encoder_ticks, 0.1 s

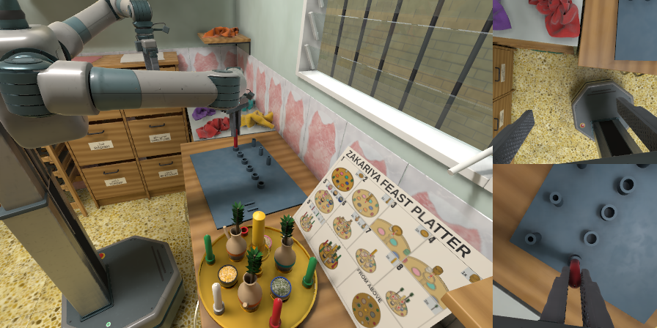R joints 83 15 -95 75 -95 82 -44, 682 -38 102, 0 0 -100, -96 -26 0, 17. L joints 114 47 -95 135 -70 87 -93, 415 198 325, 0 0 -100, 0 -100 0, 128. Torso joints 800. Base. Camera 204 -938 633, 42 70 -57, 86 -51 0
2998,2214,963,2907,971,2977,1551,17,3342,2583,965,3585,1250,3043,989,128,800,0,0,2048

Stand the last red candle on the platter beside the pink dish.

3014,2219,971,2919,983,2993,1555,0,3342,2583,965,3585,1250,3043,989,128,800,0,0,2048
